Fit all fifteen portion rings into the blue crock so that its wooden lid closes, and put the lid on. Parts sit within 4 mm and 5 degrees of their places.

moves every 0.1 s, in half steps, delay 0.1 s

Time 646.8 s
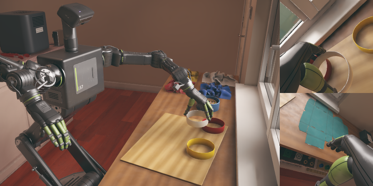C522 R430623450501600500587499450096t515488623i521606624m504606625r487607622l472604602e341553490 L573656557502600500410502543096t515514622i521394624m504395625r487400622l473403605e528608640

L539496596500486500500t500488504i499505502m501504501r501501500
L539498598500484500500t500486504i499506502
L539498598500484500500t501484504m500505500
L539500598500484500500t500485504i499507502r500502500e474486552
L539498598500484500500
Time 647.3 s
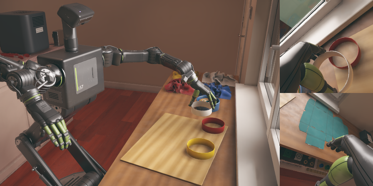C522 R430623451501600500587499450096t515488623i521606624m504606625r487607622l472604602e341553490 L584655584502600500404502529096t515513623i521393624m504395625r488399622l473403605e522606656

L540496600500484500500t500485504m501506501
L539498598500484500500
L539500596500484500500
L539500596500484500500
L539500598500484500500
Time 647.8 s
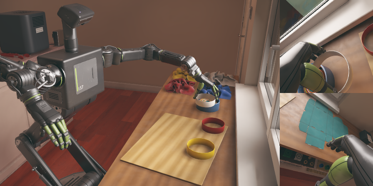C522 R430623451501600500587499450096t515488623i521606624m504606625r487607622l472604602e341553490 L595655611502600500401502514096t515513623i521393624m504395625r487400621l473403605e515604667

L538500590500486500500
L534502581502486500500
L525510558502490500500
L514520536500494500500e498496502
L506518517t499485504r501503501
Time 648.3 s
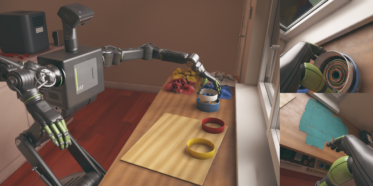C522 R430623451501600500587499450096t515488623i521606624m504606625r487607622l472604602e341553490 L603657633501600500400501502096t515513623i521393624m504395625r487400621l473403605e512604671

L503506505500498498500
hold
hold
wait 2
L498498498
L497498497
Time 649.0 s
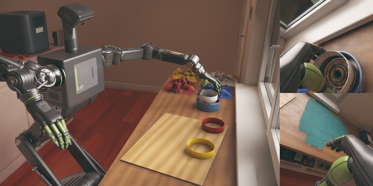C522 R430623451501600500587499450096t515488623i521606624m504606625r487607622l472604602e341553490 L604659634502600500400502501096t515513623i521394624m504395625r487400622l473403605e512604671

hold
hold
hold
L502512498496500501500
L503524497492500502500
L502526500
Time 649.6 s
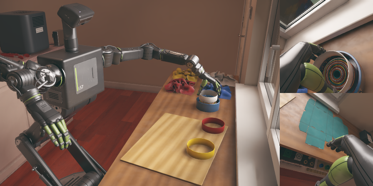C522 R430623451501600500587499450096t515488623i521606624m504606625r487607622l472604602e341553490 L604660634501600499400501501096t515513623i521394624m504395625r487400622l473403605e512604671

L500522500
L500516498
L500506500
L500502500
hold
